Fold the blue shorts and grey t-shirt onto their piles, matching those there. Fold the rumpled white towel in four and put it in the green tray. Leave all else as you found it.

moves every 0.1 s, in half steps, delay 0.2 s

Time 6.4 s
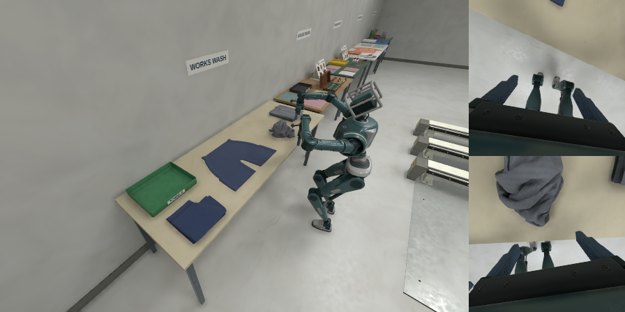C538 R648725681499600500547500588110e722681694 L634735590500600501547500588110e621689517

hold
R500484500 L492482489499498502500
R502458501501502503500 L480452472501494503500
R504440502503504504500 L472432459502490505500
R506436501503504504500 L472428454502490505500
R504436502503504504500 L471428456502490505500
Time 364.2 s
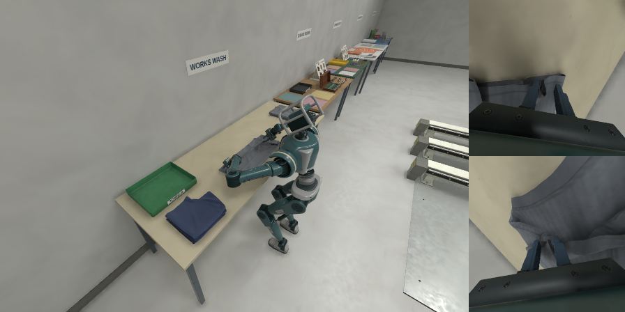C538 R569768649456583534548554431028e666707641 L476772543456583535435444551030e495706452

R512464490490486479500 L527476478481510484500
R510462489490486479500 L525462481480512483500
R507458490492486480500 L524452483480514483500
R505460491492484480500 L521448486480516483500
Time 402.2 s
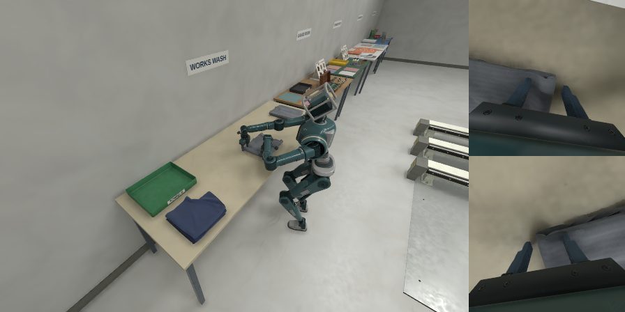C538 R520773617506599508562490578060e591711617 L563773585501599512437510423061e558720504

R500504500 L502502501
R500506500 L502506501
R502510501 L500510500
R502510501 L500510500
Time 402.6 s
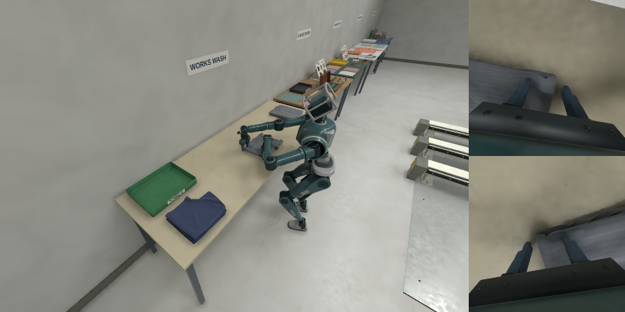C538 R520773617506599508562490578060e591711618 L564773585501599512437510423061e558720504

R500510500 L500508500
R500508500 L500506500
L500506500
R500506500500500500489 L500506500498500499489
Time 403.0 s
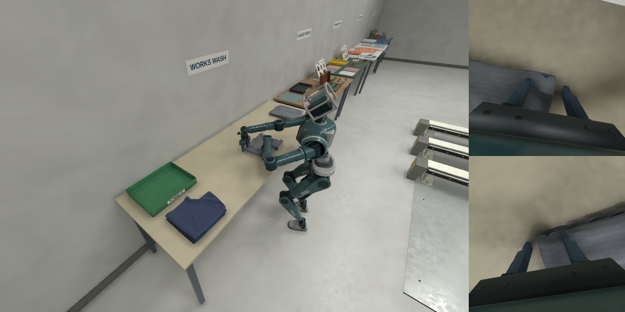C538 R520775617506599508562490578061e591712618 L564774585501599513437511423061e558721504

L500506500
L500506500
R498506499
R498508499498498499490 L496508498499500502490
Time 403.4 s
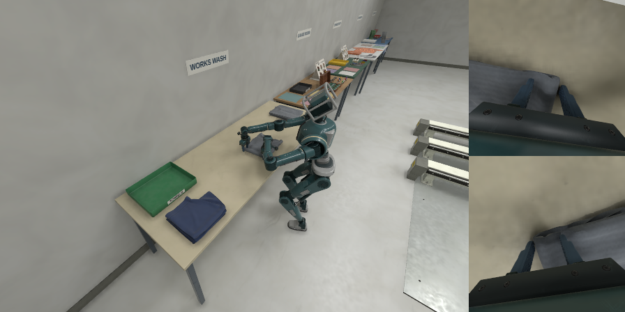C538 R520775618506599509562489578050e591712618 L564774586502599513437511423051e558721504

hold
L497508496
L497508496497500501497
hold
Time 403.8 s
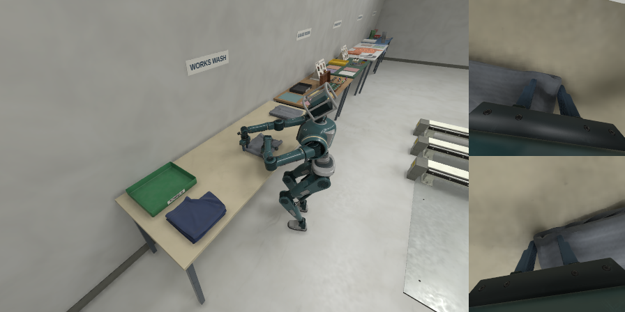C538 R520775618507599509561489578041e591712619 L564774586501599513437511423041e558721504

R496510498
R496510498499500502490 L497510496497500501490
hold
hold
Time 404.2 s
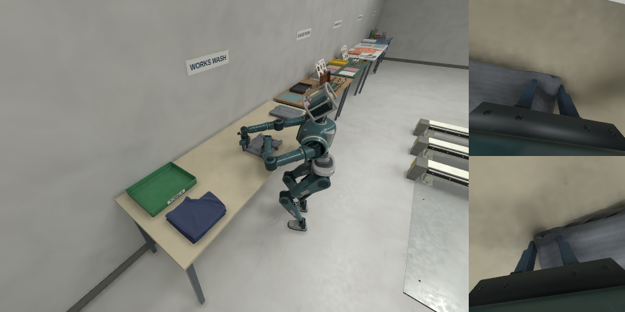C538 R520775618507599509561489578041e591712620 L564774586501599513437511423036e558721504

R497510496497500501497 L497508496
hold
L497510496
R499510497497500501490 L497510496498498499490
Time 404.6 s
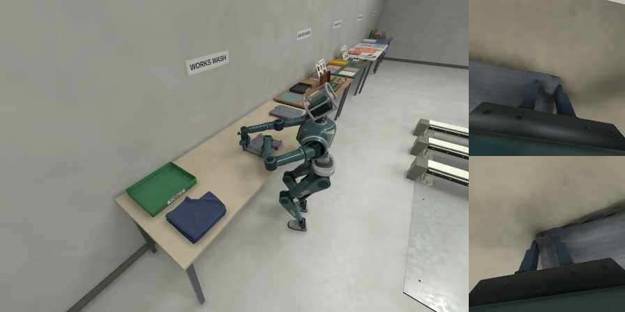C538 R520775618507599509562489578031e591712620 L564774586501599513437511423031e558721504

hold
R498510499498500499495
R498510499 L497510496497500501496
hold
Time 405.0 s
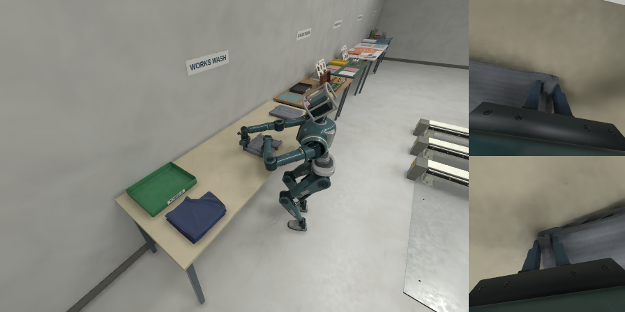C538 R520775617506599508562489578022e591712618 L564774586502599513438511423024e558721504

hold
R498510499500500500490 L497508496497500501490
R498510499500500500490 L499508497497500501490
R497510501500500500493 L499510497498500499493
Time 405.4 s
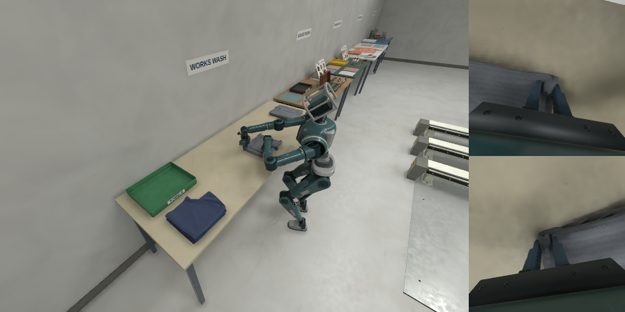C538 R520774617506599508562489578016e591712620 L564774586501599513438511423017e558721504

R499510502
R499510502498500499493 L499510497498500499493
R499510502498500499493 L499510497497500501493
R498512504500500500495 L499510497497500501494
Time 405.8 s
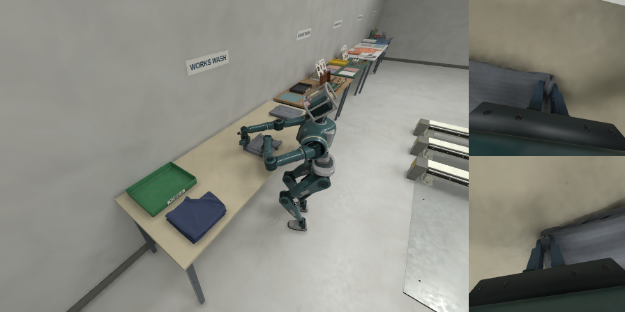C538 R520774617506599508561489578011e591712620 L564774586501599513438511423013e558721504

R498512504500500500495 L499510497498500499494
R498510504500500500495 L498510499498500499494
hold
hold
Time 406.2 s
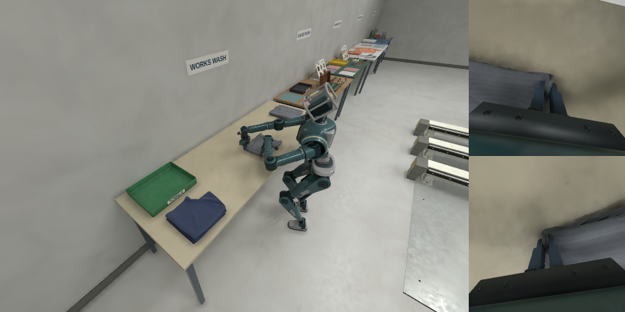C538 R520774617506599508561490578009e591712620 L564774586501599513438511423011e558721504

R499510502 L499510497
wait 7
R499500506497500501500e496500561 L502498501496500498500
R504488509 L504486504494498499500
R509480513496500503500 L506478510493498501500
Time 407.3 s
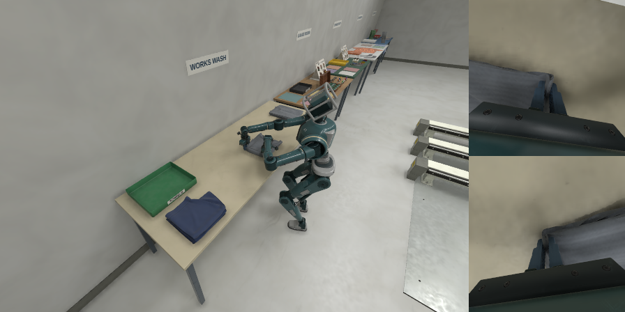C538 R520773617506599508561490578008e590711624 L564773585501599512438510423010e558721504

R511474510496500503500 L508474511493498501500
R512462513494500504500 L510464512493498501500
R514450516494498504500 L512450517491498500500
R514440521493498505500 L512438520489496499500
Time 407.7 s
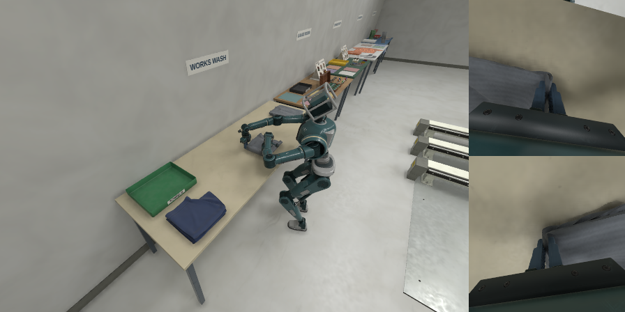C538 R522769619504600506561493579008e590710638 L565769587501600508439507421008e557719508

R514436521491498504500 L512434520488496501500
R514436521492498503500 L512436520490498502500
R512436520494500504500 L512436520492502503500e494442538
R512436522496502504500 L512436522494504504500
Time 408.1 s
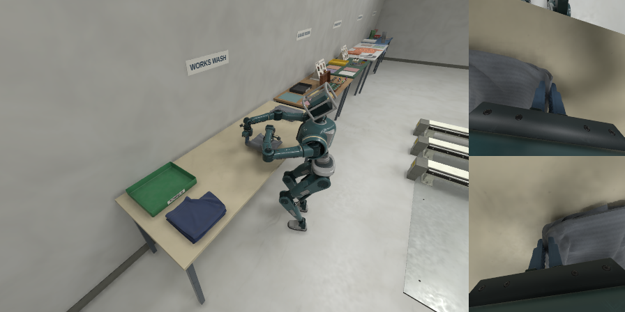C538 R525754624500600500560500580008e594703654 L568754592500600500441500420008e554710519

R513436522496504504500 L511436523496504504500e502424532
R512434522494504504500 L511436523496502503500e506422532
R512436522495504502500 L511434523494502504500e511418530
R510434521496502503500 L510434521494504504500e515428532
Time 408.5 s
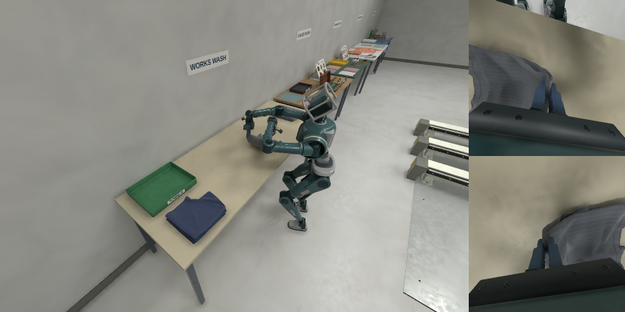C538 R527742628497600497562504579008e596698660 L570742596497600496439495421008e554699525

R512436522496502504500 L510434521496504504500e517438529
R512434522496504504500 L509434518496504503500e521434524
R512436522494504504500 L505436516496502503500e525432522
R510434521494504504500 L503436513496502504500e529430514
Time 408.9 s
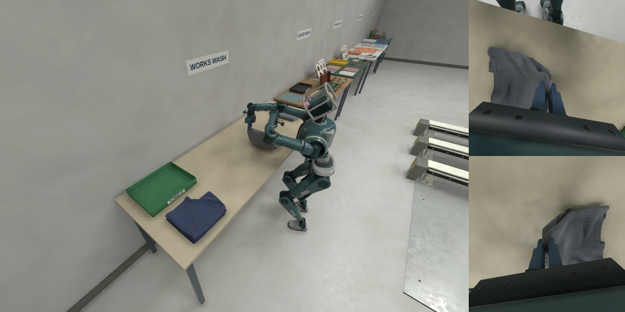C538 R530727633494600493563509577008e600691666 L573726601495600492437490423008e558680533

R510434521 L503436508496504504500e529436513
R510432521496506504500 L500432504493506505500e535434511
R510430521494510508500 L496428500492510507500e543428508
R509428522491514509500 L493426501494514508500e548428507
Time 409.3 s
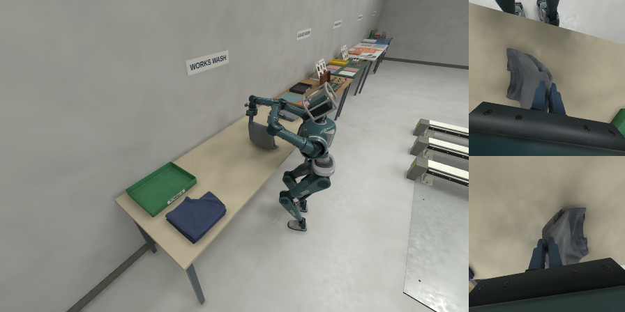C538 R532714637492599490565513575008e602686668 L573714603492599489436487425008e563669535

R509424522491516509500 L488424501493516510500e553430507
R507426522491516509500 L486426502491516509500e555436510
R507428522493516510500 L484428501491516509500e555444510
R505436521493516510500 L484436501491516509500e553454511
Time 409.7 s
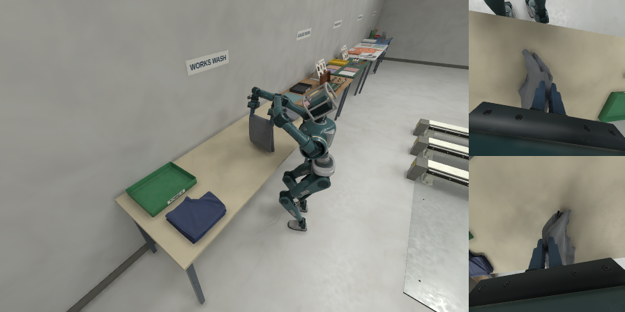C538 R534699642484598485571522567008e606680671 L571699603484598485430478432008e573654537

R504446518491516509500 L482446500493516510500e546464510
R503458515491518509500 L479458501493518510500e538470508
R503468515495520511500 L476468499495520511500e532476503
R503474513497520510500 L474474498495520511500e523482498
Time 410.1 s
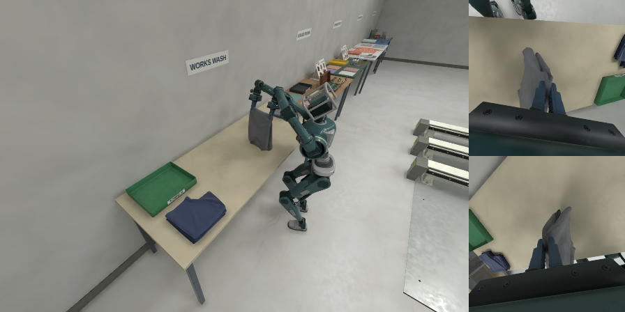C538 R535686646476595482576530557008e609675672 L567686603476595481424470442008e584644539

R504478511495520509500 L471476494495522511500e512490495
R501478512495522511500 L468478493495522509500
R501480512495522511500 L464480491497520510500
R502482510495520511500 L464482491496520512500
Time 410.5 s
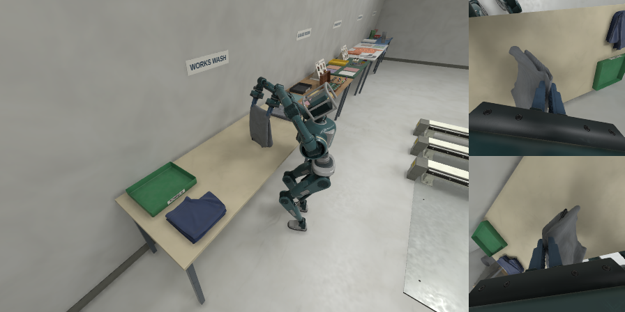C538 R536680649465592483582539542008e613673677 L561680602466592482418461458008e589641538

R500484509495520509500 L462484490495522511500
R500486509495522509500 L462486492495522511500
R500488504495522511500 L462490492495520509500
R498492504496520512500 L461492494497520510500
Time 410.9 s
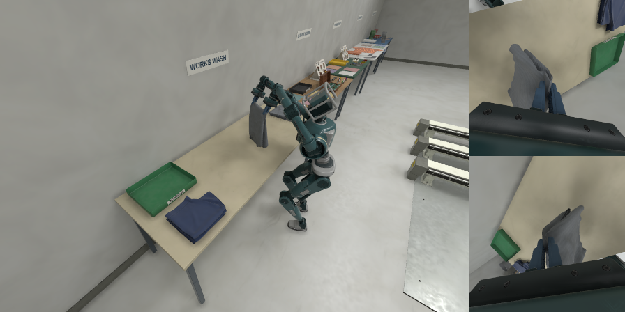C538 R536677651458589486584545530008e616673679 L554677600457589485416455470008e588640536

R498492504499520511500 L462492494497522510500
R496494503500522509500 L462492496499522511500
R499494502500522509500 L462492496499522511500
R499494502499520511500 L459494497499522511500
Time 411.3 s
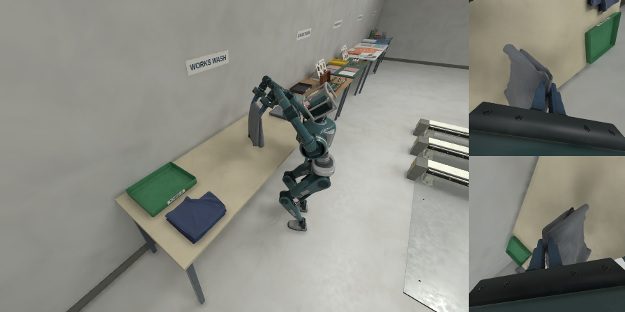C538 R536675651449585491584552516008e618673682 L546675599449586490416448484008e586641532

R499492502499522511500 L458496499499522511500
R497494501499522511500 L458496499500520509500
R496494498500522509500 L459496497500520509500
R496496498500522509500 L456496498500522509500
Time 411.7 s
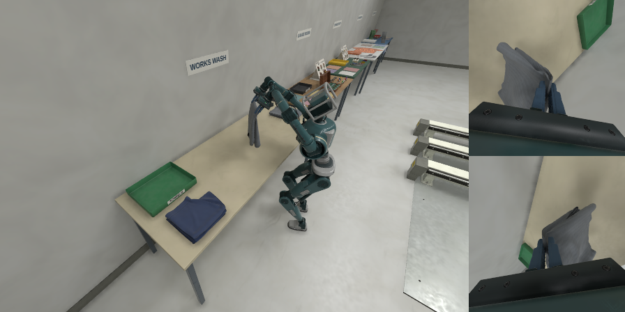C538 R535673652441581500581559501008e620672683 L536674599442581499419442499008e582643527

R497496496500520509500 L455496500499522511500
R498498499500516509500 L464498500500516509500
L484498501500508504500
hold
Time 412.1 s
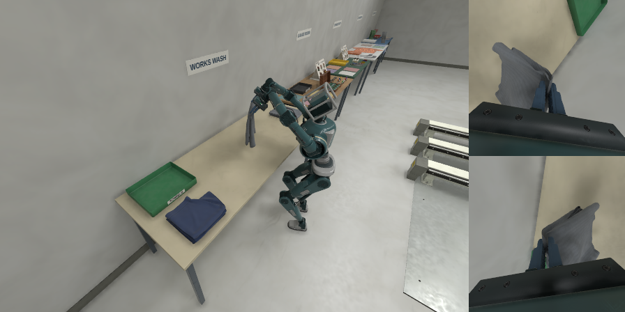C538 R535673651437578508577563490008e620672683 L528673598437577507423437510008e580645524

hold
L500500500
hold
hold
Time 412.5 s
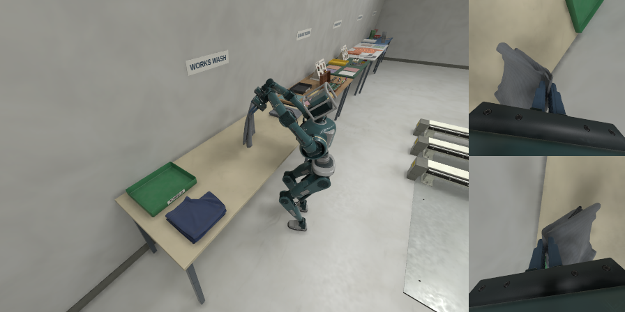C538 R535673651437577510576564489008e621672683 L527673598437577509424436511008e579646523

hold
hold
hold
hold
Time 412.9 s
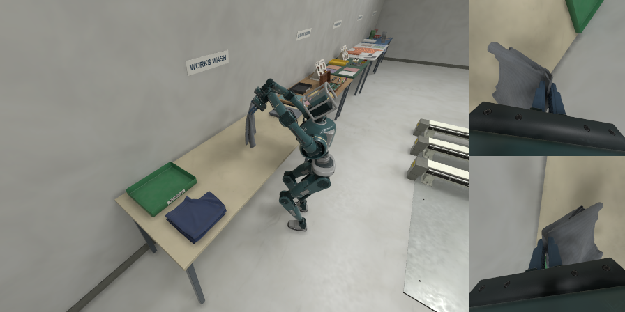C538 R535673651437577510576564489008e621672683 L527673598437577509424436511008e579646523

hold
hold
hold
hold
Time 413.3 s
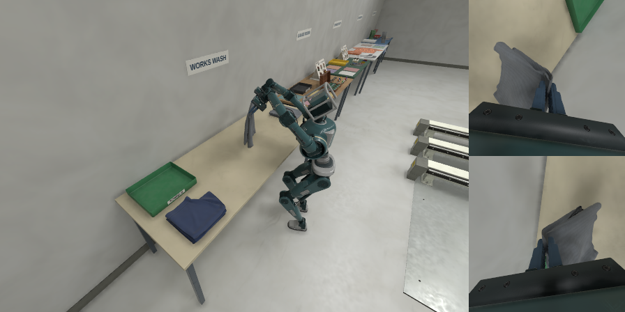C538 R535673651437577510576564489008e621672683 L527673598437577509424436511008e579646523

hold
hold
hold
hold
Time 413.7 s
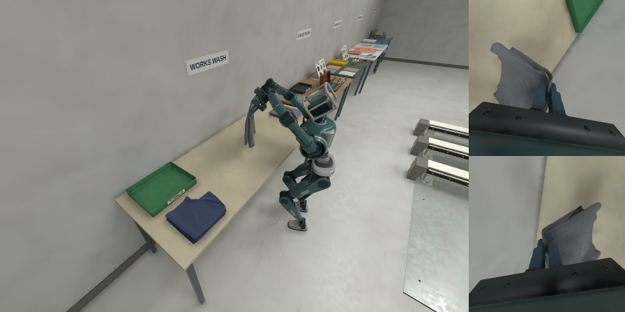C538 R535673651437577510576564489008e621672683 L527673598437577509424436511008e579646523

hold
hold
hold
hold
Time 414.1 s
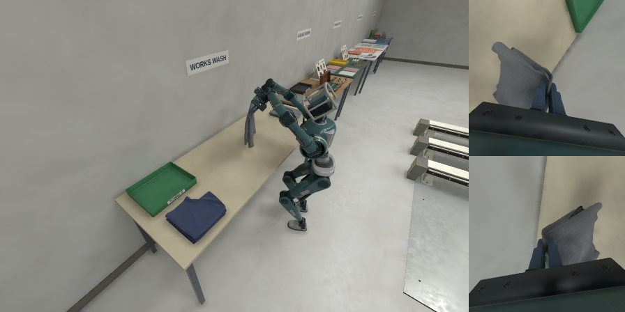C538 R535673651437577510576564489008e621672683 L527673598437577509424436511008e579646523

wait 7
B499497498
B498493496
B497488494
B496484491
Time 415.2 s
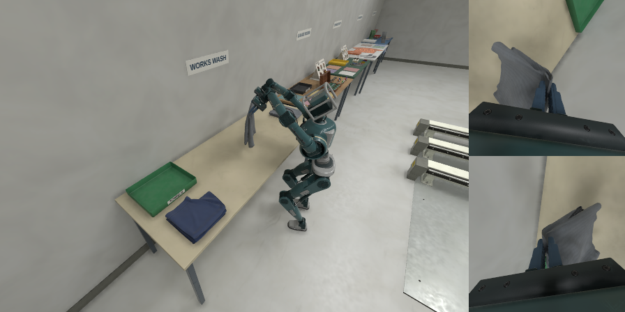C538 R536673653437577510576564489008e622672684 L527673600437577509424436512008e579646524

B495479489
B494476487
B494472485
B493469483
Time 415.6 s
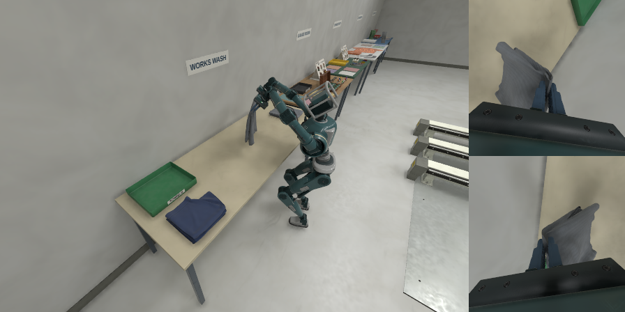C538 R542673662437577512576564487008e627672690 L532673609437577511424436514008e581646531

B492467482
B491465481
B490463480
B490462479
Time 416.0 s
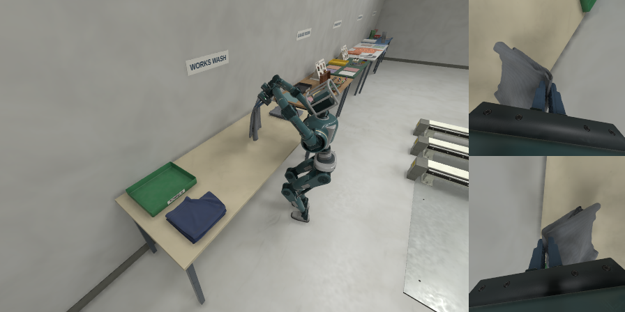C538 R554673680438577515575564483008e640672703 L541673628438577514425436518008e586646546

B490461479
B491462479
B491463480
B491464480
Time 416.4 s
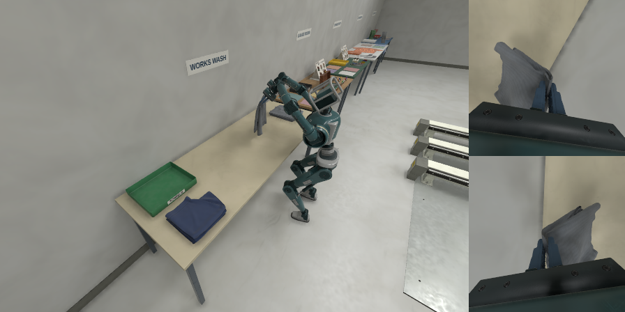C538 R570673700439577519574564478008e657672718 L554673649439577517426436522008e594646564

B491465481
B492467482
B493470484
B493473486
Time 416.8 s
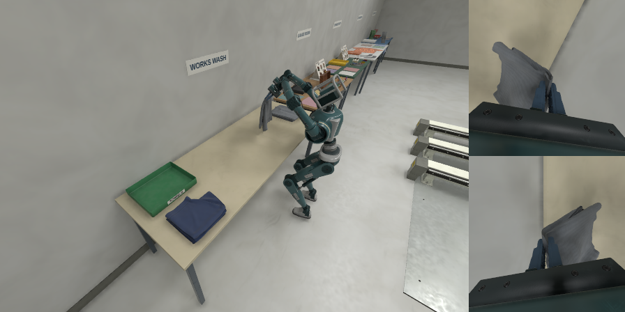C538 R586673719440577522572564474008e674672731 L568673668440577521428436526008e602646582

B494477488
B495481490
B497486492
B498490494
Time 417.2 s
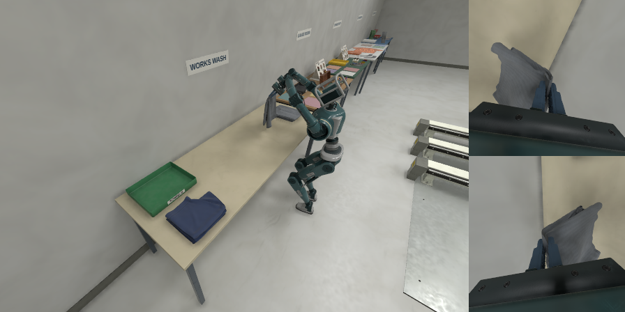C538 R599673732441577525571564471008e690672742 L579673683440577524429436529008e611646596

B499494496
hold
B500496498
B501492496
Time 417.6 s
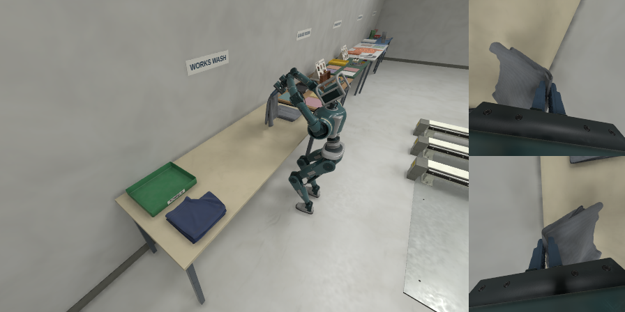C538 R603673735441577525571564470008e694672744 L581673686441577524429436530008e613646600

B501486492
B502482489
B502477487
R500500500 B503473486
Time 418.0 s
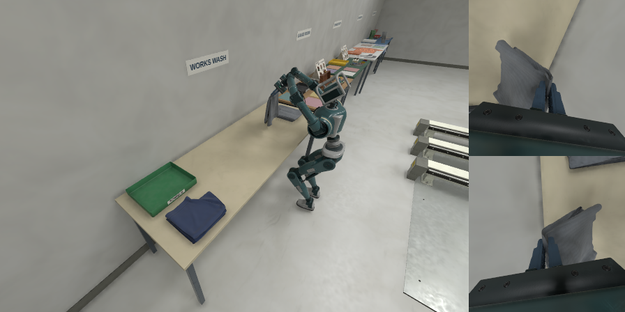C538 R607673742442577527570564468008e698672749 L585673693441577526430436532008e614646606

B503470484
B503467481
B503465480
B503463479
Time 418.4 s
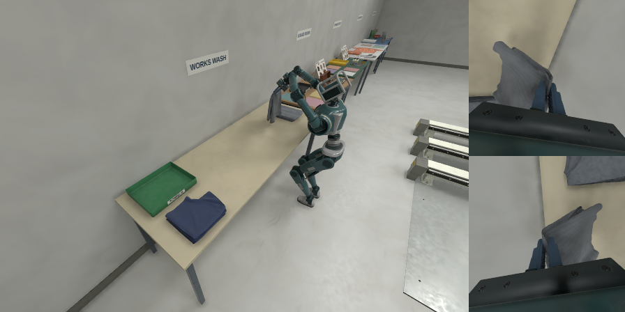C538 R617673755443577529569564466008e706672757 L592673707442577528431436535008e618646617

B504463479
B504462478
B503462478
B503462479
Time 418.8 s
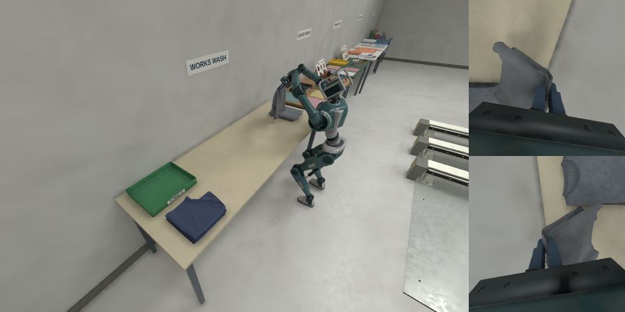C538 R634673776445577533566564461008e726672773 L607673731445577532434436539008e627646641

B503464480
B503466481
B503468482
B503471483
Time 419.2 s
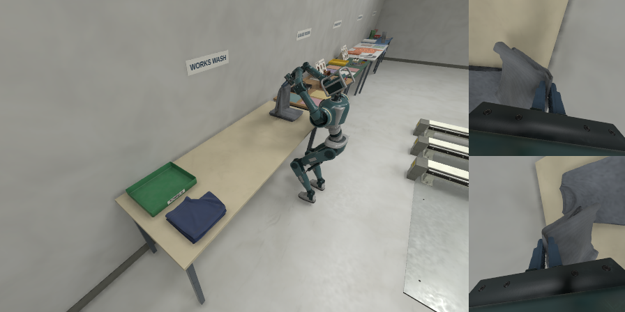C538 R649673792447577536564564457008e738672783 L619673748446577535436436543008e633646655

B503475485
B502480488
B502484491
B501488494
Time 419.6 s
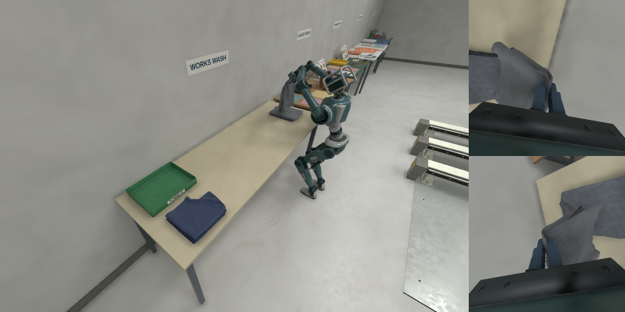C538 R664673806449577538562564454008e754672793 L632673764448577537438436546008e642646672

B501493496
hold
hold
hold
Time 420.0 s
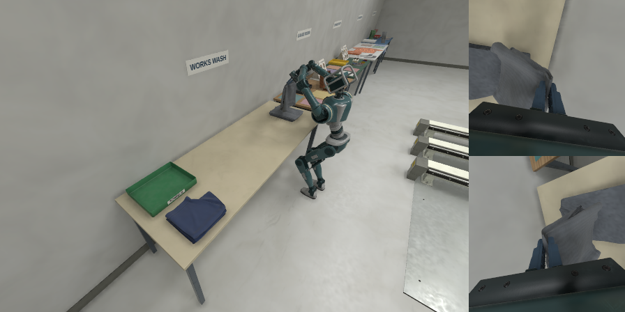C538 R668673810449577539561564453008e758672796 L635673768449577538439436547008e644646676

hold
hold
hold
hold
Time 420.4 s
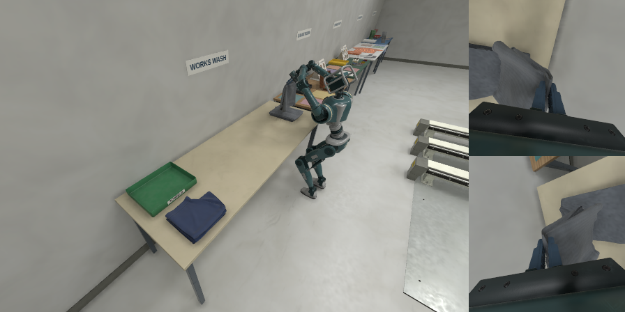C538 R668673810449577539561564453008e758672796 L635673767449577538439436547008e644646676

hold
hold
hold
hold
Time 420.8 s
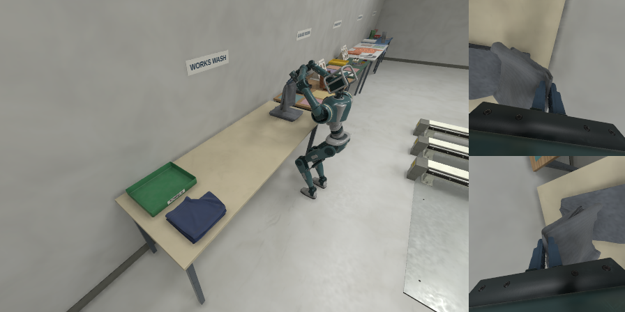C538 R668673810449577539561564453008e758672796 L635673767449577538439436547008e644646676

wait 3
R479498523505500507500 L478498525505500507500
R458498548511500514500 L458498548511502514500
R447500561512502515500 L445500560513502518500
R448496559513502518500 L445496560514502516500
R450494555515500519500 L447494556514502516500
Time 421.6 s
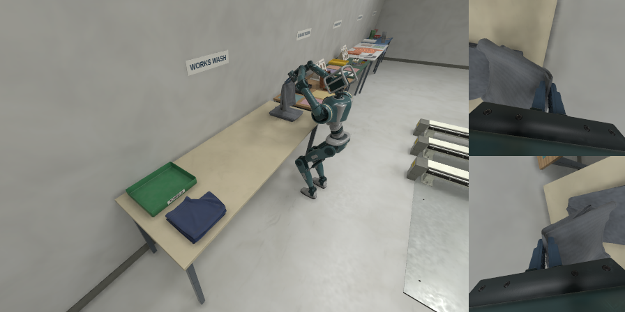C538 R662673816445572543557570456008e756673796 L629673774444572542443430544008e644647678

R450496555515500519500 L447496556515502519500
R448496554513502518500 L448496554515502519500
R446496553513502518500 L446496553514502516500
R443498554513500518500 L445498555514502516500
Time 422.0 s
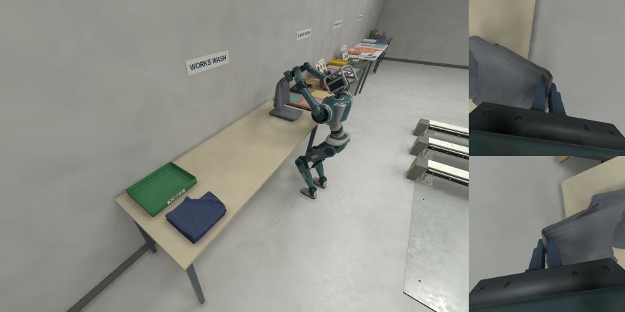C538 R651672828437560549548580463008e752676796 L618672786437560549453420537008e644651685

R439502559514500516500 L439502559513500518500
R433506562514500516500 L434508563512500517500
R431510561514500516500 L433510562512500515500
R434514559512500517500 L434516559512500515500
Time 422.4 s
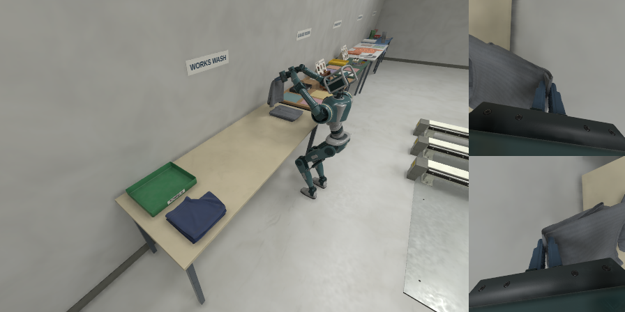C538 R639672840431548554538588471008e743679794 L606672798431547554463412530008e645657693

R440516552512500517500 L442518553514500516500
R452520541514500516500 L454522542514500516500
R469528527512500515500 L468528528512500515500
R487544513508500511500 L485544512508500511500
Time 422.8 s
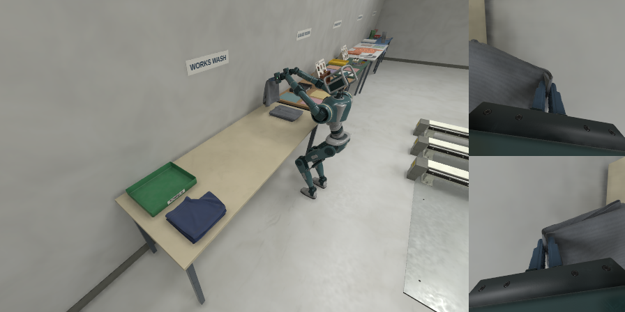C538 R624677853426534558527594479008e727683785 L591677811426534558473406521008e649671707

R499562502 L499560502
R511562492500500500500 L509560491500500500500
R520552483496500496500 L522550484497500496500e484484478
R538536470493500492500 L536534469495500493500
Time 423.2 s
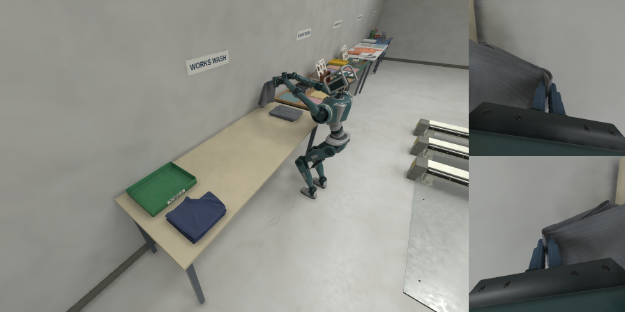C538 R623686854425528559523596483008e729689788 L590687812425528559478404518008e646674707

R553528457492500489500 L553526457492500489500
R566524450490500488500 L562524448490500488500
R566524448490500488500 L566524448490500488500
R563528451490500488500 L560528452490500488500
